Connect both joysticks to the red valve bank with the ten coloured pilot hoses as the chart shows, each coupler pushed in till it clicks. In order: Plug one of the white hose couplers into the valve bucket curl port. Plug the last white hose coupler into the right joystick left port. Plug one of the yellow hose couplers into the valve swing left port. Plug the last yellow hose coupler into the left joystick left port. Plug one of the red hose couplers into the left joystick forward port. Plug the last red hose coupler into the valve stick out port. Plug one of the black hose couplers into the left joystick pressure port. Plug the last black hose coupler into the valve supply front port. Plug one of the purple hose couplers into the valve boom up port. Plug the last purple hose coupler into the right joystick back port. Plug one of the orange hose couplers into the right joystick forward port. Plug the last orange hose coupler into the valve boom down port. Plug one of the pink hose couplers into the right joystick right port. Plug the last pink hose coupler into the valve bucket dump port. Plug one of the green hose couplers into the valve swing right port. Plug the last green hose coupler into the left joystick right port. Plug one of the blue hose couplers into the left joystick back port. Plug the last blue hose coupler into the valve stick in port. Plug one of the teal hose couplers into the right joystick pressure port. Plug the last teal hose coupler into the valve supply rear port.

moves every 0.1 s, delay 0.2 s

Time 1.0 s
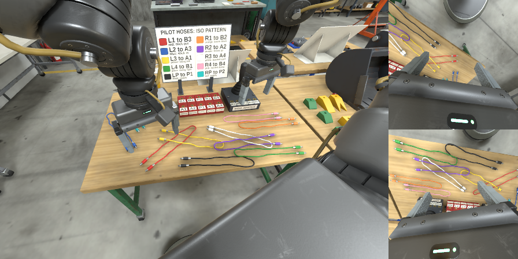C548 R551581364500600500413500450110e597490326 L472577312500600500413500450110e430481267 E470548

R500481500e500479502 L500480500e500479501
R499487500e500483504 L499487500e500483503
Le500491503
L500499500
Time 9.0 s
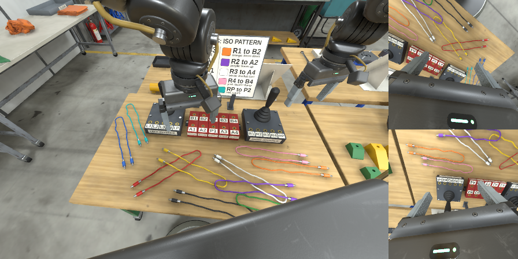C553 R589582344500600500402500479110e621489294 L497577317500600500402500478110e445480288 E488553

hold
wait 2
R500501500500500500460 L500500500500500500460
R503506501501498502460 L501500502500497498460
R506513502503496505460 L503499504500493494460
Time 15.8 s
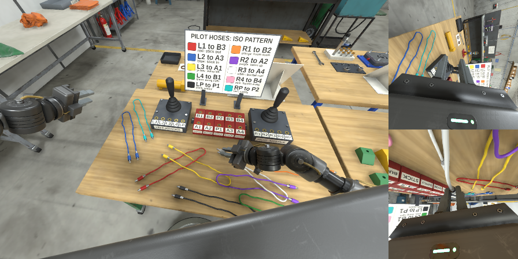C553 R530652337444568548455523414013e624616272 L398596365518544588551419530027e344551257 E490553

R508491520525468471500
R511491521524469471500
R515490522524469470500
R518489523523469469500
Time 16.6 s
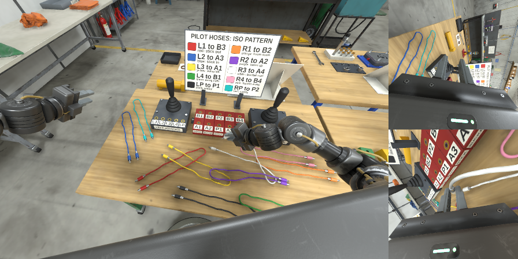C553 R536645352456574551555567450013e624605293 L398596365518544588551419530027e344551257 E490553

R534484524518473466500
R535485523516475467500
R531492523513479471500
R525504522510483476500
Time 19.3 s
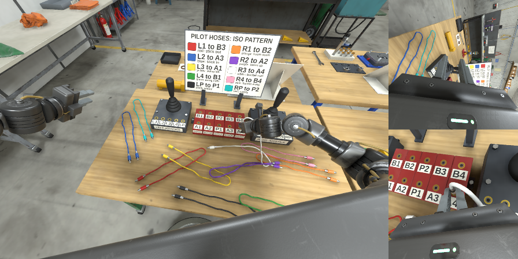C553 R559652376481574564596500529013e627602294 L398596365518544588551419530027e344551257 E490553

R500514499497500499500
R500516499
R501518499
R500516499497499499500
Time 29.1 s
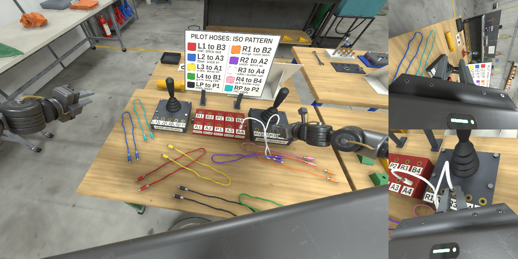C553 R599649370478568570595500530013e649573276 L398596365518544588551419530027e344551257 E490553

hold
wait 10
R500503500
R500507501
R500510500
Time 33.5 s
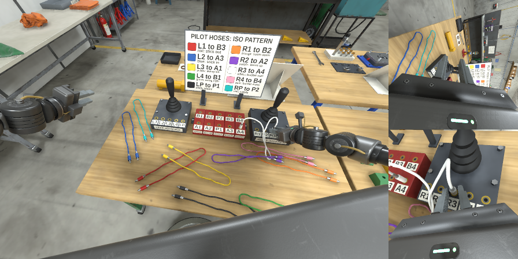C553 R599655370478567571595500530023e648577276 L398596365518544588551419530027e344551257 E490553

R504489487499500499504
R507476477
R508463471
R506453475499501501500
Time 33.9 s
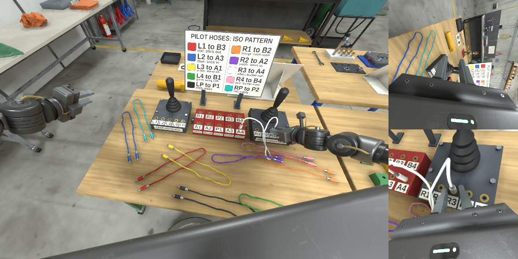C553 R600653368478568570595499530027e649574275 L398596365518544588551419530027e344551256 E490553

R499451482498503504500
R486460492496507511500
R472474499493513519500
R456487504488519528500
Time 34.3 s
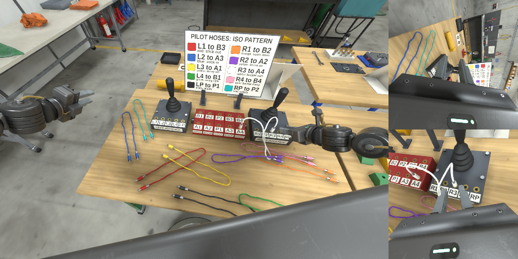C553 R602637359479568570596501528027e653551274 L398596365518544588551419530027e344551257 E490553

R443494505485524534500
R432498505482527537500
R427498505481527537500
R423498505480525536500
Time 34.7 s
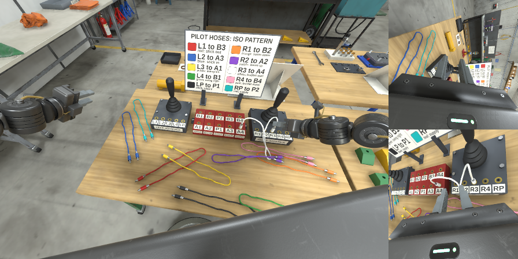C553 R587630359471569566593536503027e652557275 L398596365518544588551419530027e344551257 E490553

R421499504479524534500
R422501502478523532500
R422504501478522530500
R423509500478521528500
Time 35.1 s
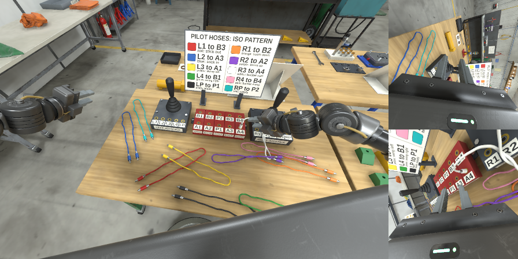C553 R558629360460569560561569461027e641584288 L398596365518544588551419530027e344551257 E490553

R423515499478520526500
R425519497478519524500
R427522495478518523500
R427521493477517522500
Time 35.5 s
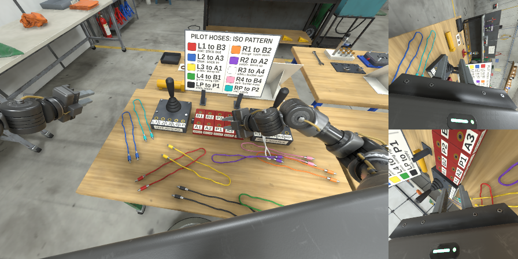C553 R528632361449568552518568429027e620601303 L398596365518544588551419530027e344551257 E490553

R427521491476517520500
R428520490476517519500
R429520488476518518500
R435519487478516515500
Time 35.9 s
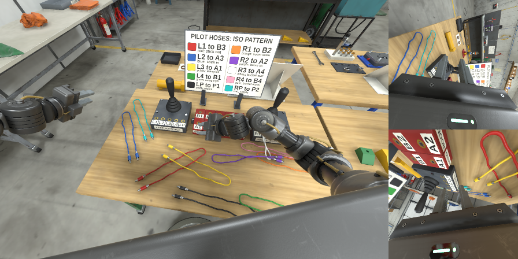C553 R499641358441567544482543411027e597615308 L398596365518544588551419530027e344551257 E490553

R446518488481514512500
R463522491487510508500e470514488
R479527494492506505500
R493524497497503502500
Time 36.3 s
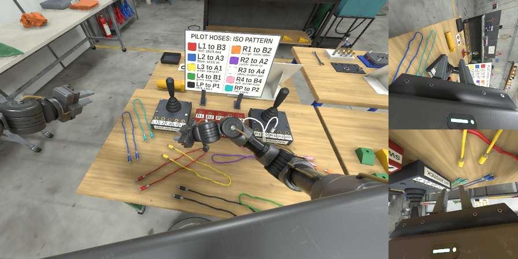C553 R474648353436567537458509410027e574625305 L398596365518544588551419530027e344551257 E490553

R499518499499501501500
R501509500
R501504501
hold
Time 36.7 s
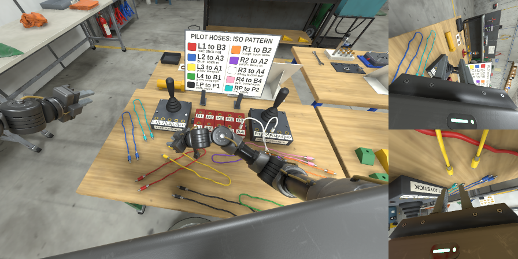C553 R467657352435567536452500412027e570628301 L398596365518544588551419530027e344551257 E490553

hold
hold
R501510499500503500500
R501521498500505500500
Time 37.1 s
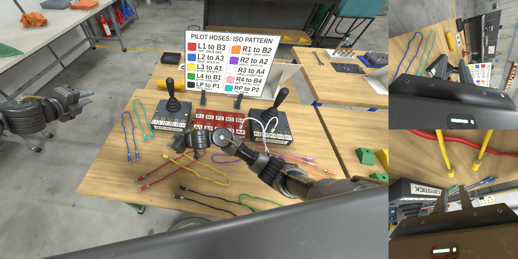C553 R468658352435567536452500412027e570628301 L398596365518544588551419530027e344551257 E490553

R501526497
R501521499
R500516500
R500511501
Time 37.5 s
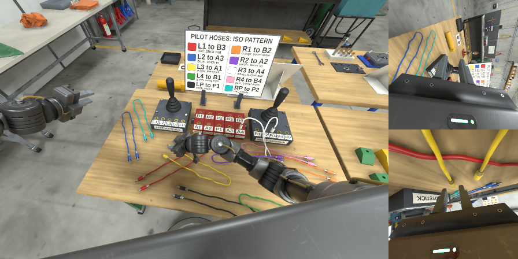C553 R468664351436567538449500414027e571631297 L398596365518544588551419530027e344551257 E490553

R500505500
hold
hold
R500500500500500500473
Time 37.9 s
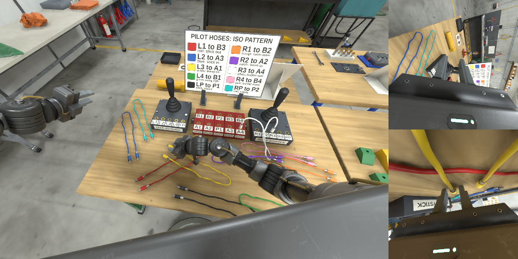C553 R468669351436567538449500414027e570631295 L398596365518544588551419530027e344551256 E490553

hold
R500500500
hold
hold
hold
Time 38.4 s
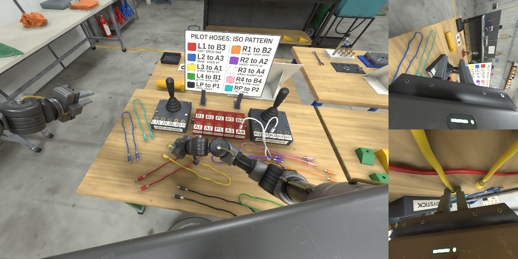C553 R468669351436567538449500414014e570631295 L398596365518544588551419530027e344551256 E490553

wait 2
R500492500
R500484500
R500470501502498499500
R500463501504496497500
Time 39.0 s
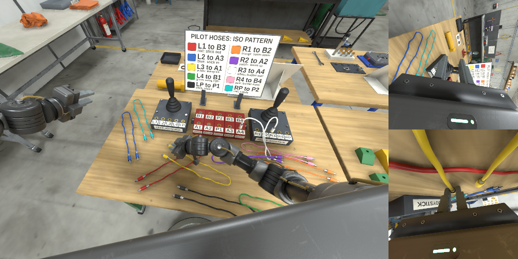C553 R468667351436567538449500414013e571631295 L398596365518544588551419530027e344551256 E490553

R500464502509490493500
R501471503515483489500
R503479506522475484500
R506484508526470480500
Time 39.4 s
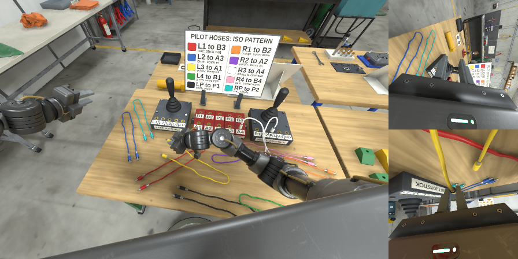C553 R468655352437567539456510411013e570628301 L398596365518544588551419530027e344551257 E490553

R509487510528467477500
R511489511528467477500
R514490512528467476500
R517491513528468475500
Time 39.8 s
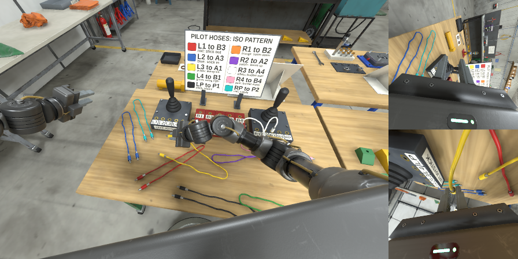C553 R470648355440570538501548413013e573619313 L398596365518544588551419530027e344551256 E490553

R521490514528468474500
R524491515527468473500
R527490518526468473500
R530490519525469472500
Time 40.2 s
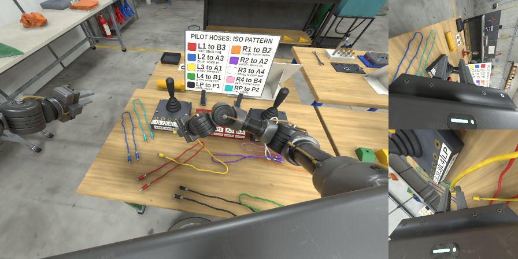C553 R477645360447574541553567447013e576607323 L398596365518544588551419530027e344551257 E490553

R532488520524469471500
R535487521523469470500
R537487522521470470500
R538488523519472470500
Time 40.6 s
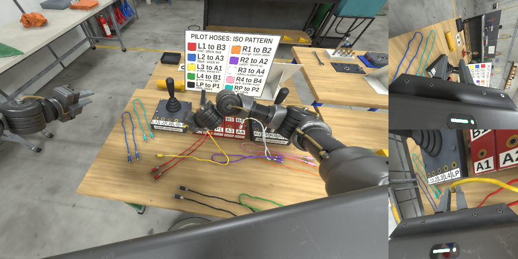C553 R487641367456577546584553492014e581594331 L398596365518544588551419530027e344551256 E490553

R533495523516476474500
R525506522512482479500
R514521520508489486500
R504529518505494492500
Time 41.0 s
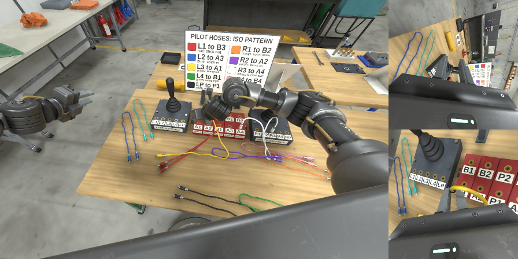C553 R502638376468579552592511539014e586583335 L398596365518544588551419530027e344551257 E490553

R498528513
R497520508
R498510504
hold
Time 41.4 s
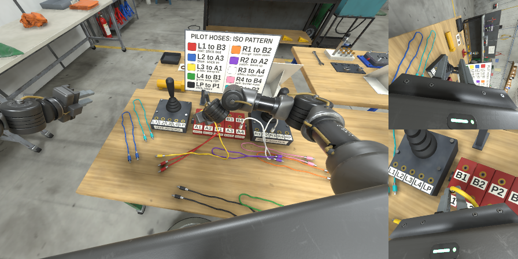C553 R504646382473579554589499546014e586585334 L398596365518544588551419530027e344551256 E490553

hold
hold
hold
hold
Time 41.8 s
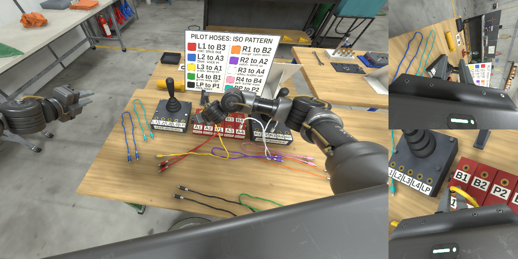C553 R503649383472579555589499546014e586587333 L398596365518544588551419530027e344551257 E490553

R500503500
R499507499
R499510499
R500510500499499500500
R500511500
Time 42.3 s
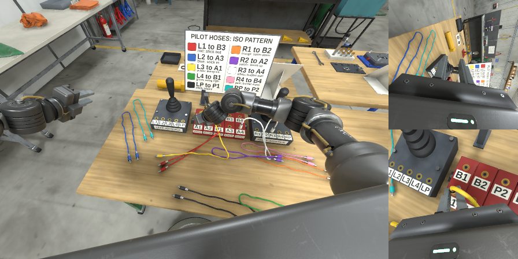C553 R503650383472579555589499546014e586587333 L398596365518544588551419530027e344551257 E490553

R500513499499500499500
R501515499499500499500
R501515499498500498500
R501517499
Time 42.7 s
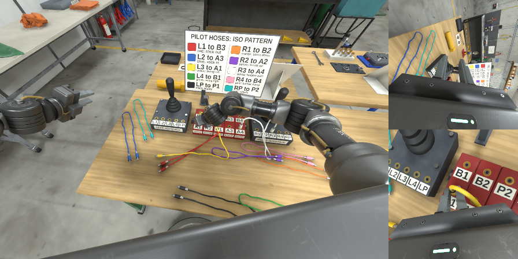C553 R503654384472579554589499546014e585589333 L398596365518544588551419529027e344551257 E490553

R501518499497499498500
R501515499
hold
R501507499498500499500
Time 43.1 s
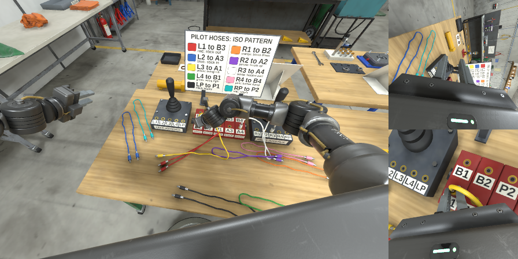C553 R503656384473579554589499546014e585590333 L398596365518544588551419529027e344551257 E490553

R501503499499500500500
R500502499
hold
hold
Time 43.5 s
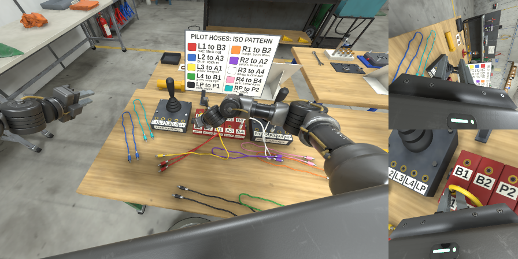C553 R503656384472579554589499546013e585590332 L398596365518544588551419530027e344551257 E490553

hold
hold
R500502499500500499510
hold
hold
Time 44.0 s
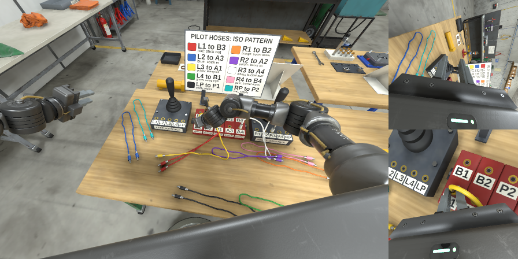C553 R503656384472579554589500546013e585590332 L398596365518544588551419530027e344551257 E490553

R500501500
hold
hold
R501497497e503495502
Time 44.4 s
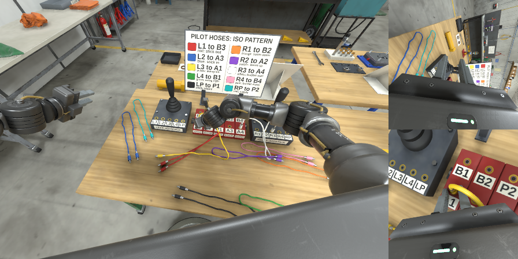C553 R503656383473580554589499546023e585590332 L398596365518544588551419530027e344551256 E490553

R503491493
R507479487500500500504
R510466481
R510454479499500501500
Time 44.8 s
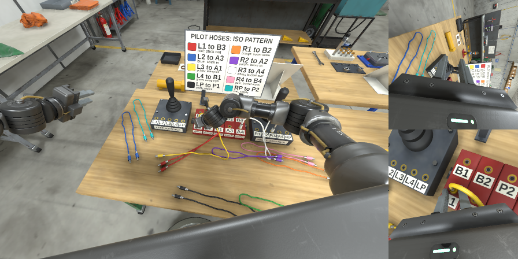C553 R504655382473579554589499546023e586588333 L398596365518544588551419530027e344551256 E490553

R507448481499501502500
R499454486496504505500
R487467490492509511500
R474483489486515518500
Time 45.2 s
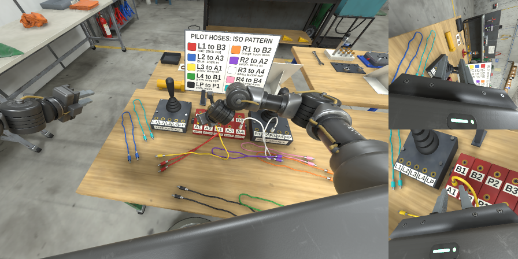C553 R507639375472579554589500546027e590581334 L398596365518544588551419530027e344551257 E490553

R465493485482521524500
R460497481477524528500
R458499479474525528500
R458502478472526527500
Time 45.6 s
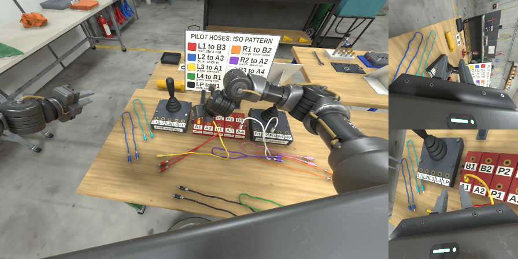C553 R499630370464580547593526527027e585579337 L398596365518544588551419530027e344551256 E490553

R459505478470526526500
R461509476468526524500
R462512475466526523500
R465514474466525520500
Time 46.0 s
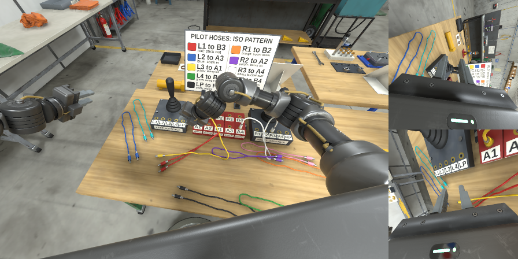C553 R485630363451579535582556487027e579587335 L398596365518544588551419530027e344551257 E490553

R467514474464524518500
R468515473463523515500
R470518473461522513500
R474523474462521510500
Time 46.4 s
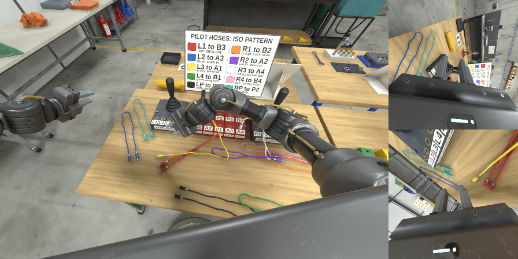C553 R470635353437575519551558436027e572599330 L398596365518544588551419530027e344551257 E490553

R479527477466518508500
R484531481473514505500
R490535487482509503500
R495532493490504501500
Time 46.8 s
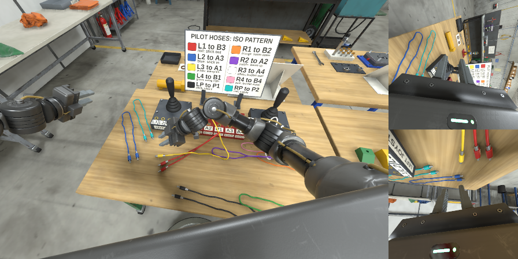C553 R459644342428569500517517403027e565609323 L398596365518544588551419530027e344551257 E490553

R498525497
R500514500
R501507500
hold
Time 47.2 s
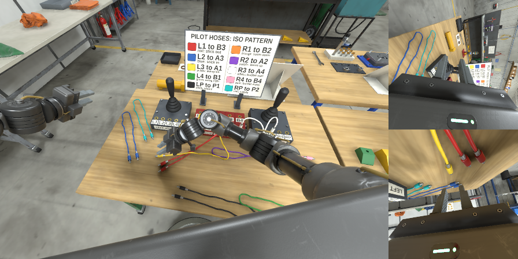C553 R455656339426567493509499400027e562615317 L398596365518544588551419530027e344551257 E490553

hold
hold
R501511500500501500500
R501522500
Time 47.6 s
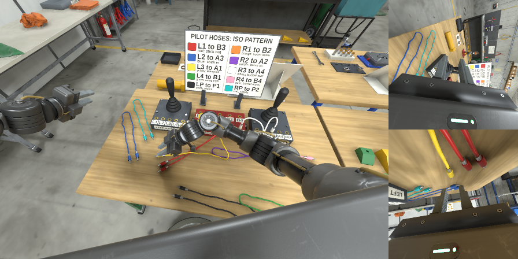C553 R456658339426567493509500400027e562616317 L398596365518544588551419530027e344551257 E490553

R501527499500501500500
R501522500
R501516499
R500510500
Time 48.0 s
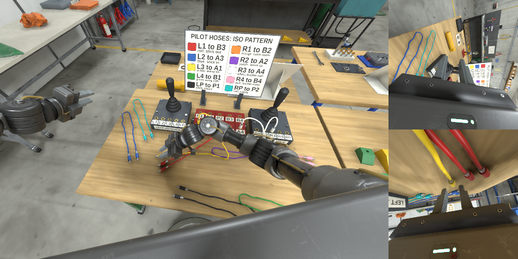C553 R456665339426567494508500400027e562618315 L398596365518544588551419530027e344551257 E490553

R500506500
hold
hold
R500500500500500500473
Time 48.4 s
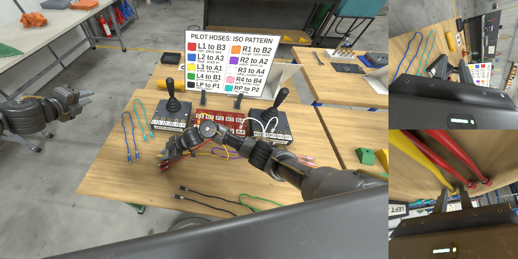C553 R456669338426567494507500400027e562619313 L398596365518544588551419530027e344551257 E490553

hold
hold
hold
hold
hold
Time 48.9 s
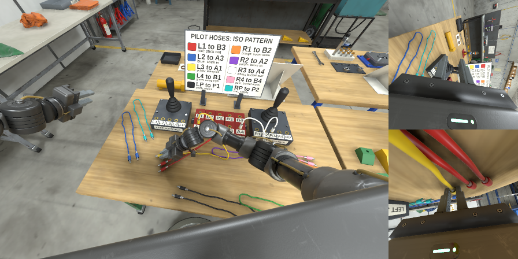C553 R456669338426567494507500400013e562620313 L398596365518544588551419530027e344551256 E490553

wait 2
R500492500
R500482500501500500500
R500465501502499500500
R501454502504498499500
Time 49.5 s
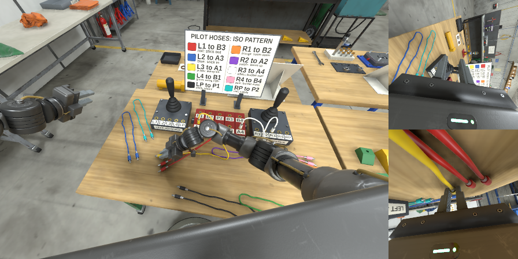C553 R456667338426567494507500400013e562619313 L398596365518544588551419530027e344551256 E490553

R500449507510494497500
R499453512518489494500
R499465518526483490500
R500479523532479487500
